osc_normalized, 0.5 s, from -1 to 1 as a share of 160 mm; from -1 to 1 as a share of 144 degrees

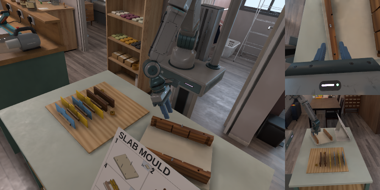R 446 187 923, -14 47 -87, 96 29 0, 37. Base. Camera 1005 471 1454, -63 -50 -59, -67 74 9

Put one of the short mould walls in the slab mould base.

[0.247, -0.783, -0.020, -0.029, -0.008, -0.038, 0.33, 0.000, 0.000, 0.000]
